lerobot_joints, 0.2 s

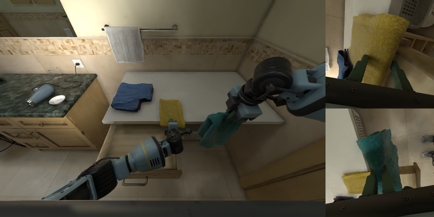R joints 114 59 -84 121 -96 90 -29, 463 -267 1015, 21 0 -98, -98 -1 -21, 10. L joints 60 -1 -70 74 -24 -69 -12, 587 -54 788, 87 1 -49, -49 0 -87, 49. Torso joints 441. Base. Head 0 46. Camera 175 0 1355, 70 0 -72, 0 -100 0
{"right_j1.pos": 113.9, "right_j2.pos": 59.2, "right_j3.pos": -83.8, "right_j4.pos": 120.8, "right_j5.pos": -96.4, "right_j6.pos": 90.1, "right_j7.pos": -29.4, "right_grip.pos": 9, "left_j1.pos": 60.1, "left_j2.pos": -1.3, "left_j3.pos": -70.2, "left_j4.pos": 73.6, "left_j5.pos": -23.8, "left_j6.pos": -68.7, "left_j7.pos": -12.2, "left_grip.pos": 44, "t1.pos": 441.3, "forward.pos": 0.0, "left.pos": 0.0, "turn_left.pos": 0.0, "pan.pos": 0.1, "tilt.pos": 45.7}

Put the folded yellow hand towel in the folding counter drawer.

{"right_j1.pos": 113.9, "right_j2.pos": 59.2, "right_j3.pos": -83.8, "right_j4.pos": 120.9, "right_j5.pos": -96.4, "right_j6.pos": 90.1, "right_j7.pos": -29.2, "right_grip.pos": 5, "left_j1.pos": 60.1, "left_j2.pos": -1.2, "left_j3.pos": -70.2, "left_j4.pos": 73.8, "left_j5.pos": -23.8, "left_j6.pos": -68.9, "left_j7.pos": -12.3, "left_grip.pos": 34, "t1.pos": 441.3, "forward.pos": 0.0, "left.pos": 0.0, "turn_left.pos": 0.0, "pan.pos": 0.0, "tilt.pos": 45.7}
